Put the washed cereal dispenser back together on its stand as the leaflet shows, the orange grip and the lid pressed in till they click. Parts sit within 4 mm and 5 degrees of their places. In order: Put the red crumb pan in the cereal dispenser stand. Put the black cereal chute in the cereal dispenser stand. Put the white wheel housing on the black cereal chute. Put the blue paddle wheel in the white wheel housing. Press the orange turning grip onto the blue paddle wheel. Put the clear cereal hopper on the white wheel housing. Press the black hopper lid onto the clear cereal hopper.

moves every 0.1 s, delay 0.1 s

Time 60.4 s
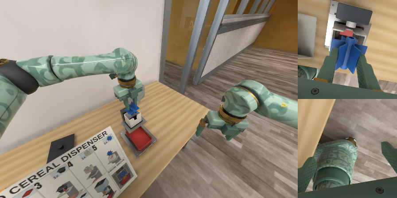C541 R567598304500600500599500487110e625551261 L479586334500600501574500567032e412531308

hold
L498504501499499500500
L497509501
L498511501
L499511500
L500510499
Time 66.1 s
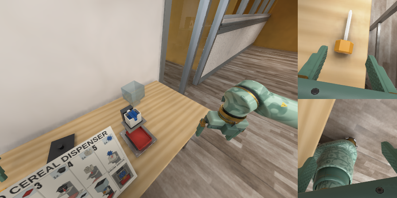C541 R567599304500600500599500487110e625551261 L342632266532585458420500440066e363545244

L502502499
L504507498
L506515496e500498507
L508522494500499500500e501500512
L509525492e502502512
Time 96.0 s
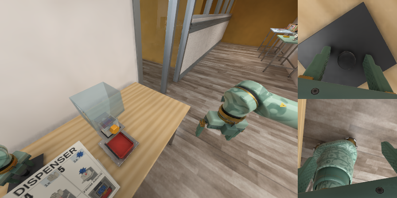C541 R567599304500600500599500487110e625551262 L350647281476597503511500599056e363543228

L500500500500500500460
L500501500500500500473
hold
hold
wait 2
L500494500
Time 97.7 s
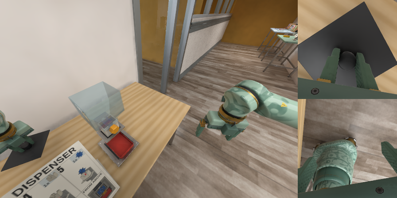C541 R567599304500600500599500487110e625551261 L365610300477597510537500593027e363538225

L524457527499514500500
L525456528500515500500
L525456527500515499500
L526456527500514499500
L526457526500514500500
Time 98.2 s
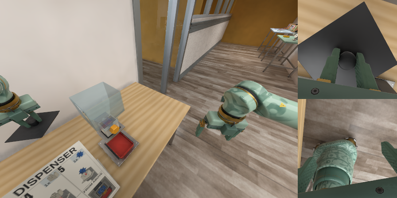C541 R567599304500600500599500487110e625551261 L378587314481597515560500580027e363538237

L527457526500515500500
L527458525500515500500
L529457524500515500500
L532458522500515500500
L536461519500514500500
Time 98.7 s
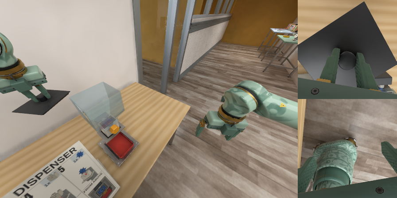C541 R567599304500600500599500487110e625551261 L393564328486597519580500560027e366537257

L539464515500514500500
Re501500500 L544468510501514500500e517478529
L549472504501514500500e517472522
L551479496501513500500e516472517
L553487489500513500500e515473513
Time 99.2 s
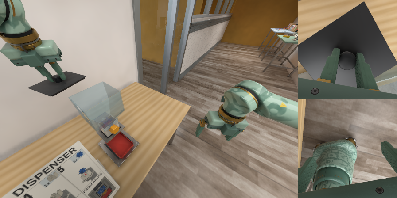C541 R567599304500600500599500487110e625551261 L416547334491597523593500537027e374528275

L553494485500512500500
L553498483500511499500
L550504481500510499500
L544508481500509499500
L530511485499506499500
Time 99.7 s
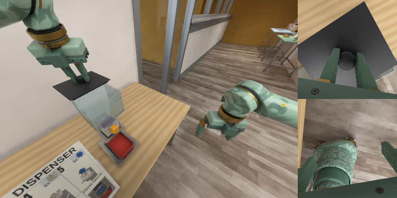C541 R567599304500600500599500487110e625551261 L444545326495597525599501517027e383517284

L516511492499503499500
L506507497
L501502499
hold
L500500499
hold
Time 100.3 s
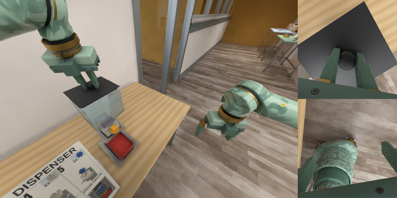C541 R567599304500600500599500487110e625551261 L450549323497597524599500513027e386517287

hold
L500503500
L501507501
L501509501
L500508500
L500507499
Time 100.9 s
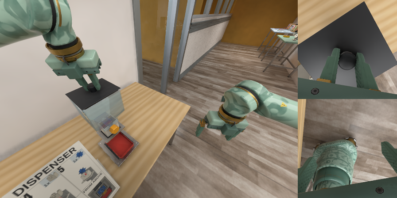C541 R567599304500600500599500487110e625551261 L450552323497597524599500513027e386518288

L500505499
hold
hold
L500503500500501500500
L500506500
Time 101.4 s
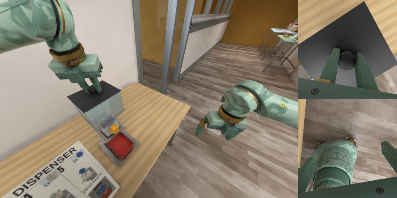C541 R567599304500600500599500487110e625551261 L450554323497597524599500513027e386520288

L500508500
L500510500
L500510499499500500500
hold
L500507500
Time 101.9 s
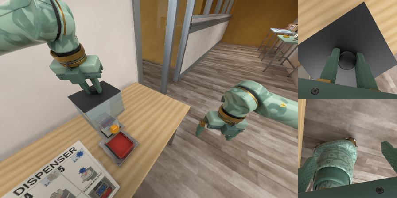C540 R567599304500600500599500487110e625551262 L450554323496597525599500512027e386520288

L500504500
L500502499
L500500499
hold
hold
hold
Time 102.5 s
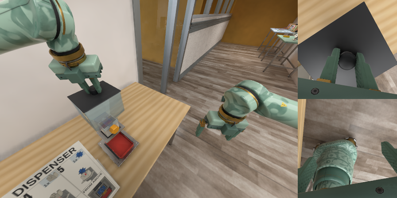C541 R567599304500600500599500487110e625551261 L450554323497597524599500512027e386520288

L500500500500500500516
hold
hold
hold
L500498499
L500491499
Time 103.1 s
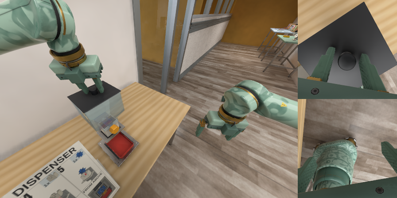C541 R567599304500600500599500487110e625551261 L450554323497597524599500512043e386520288

L500481499
L500466499e505483498
L500456499500500500538e509477498
L500462499
L500475499
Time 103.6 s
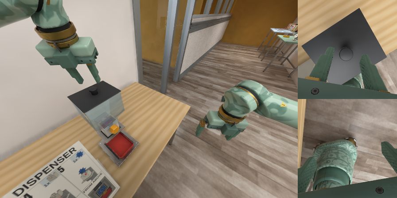C541 R567599304500600500599500487110e625551261 L450541323497597524599500512060e388513287

L500487500
hold
hold
hold
hold
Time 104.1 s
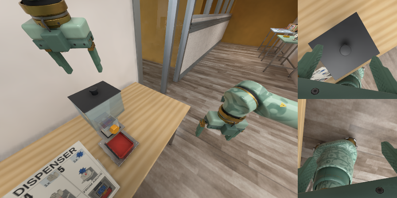C541 R567599304500600500599500487110e625551261 L450534323497597524599500512081e390509286

hold
hold
hold
hold
hold
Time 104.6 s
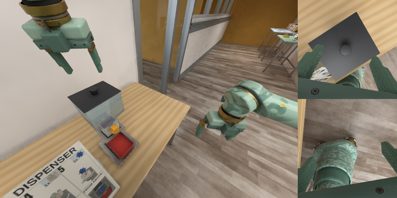C541 R567599304500600500599500487110e625551261 L450535323497597524599500512081e390509286

done
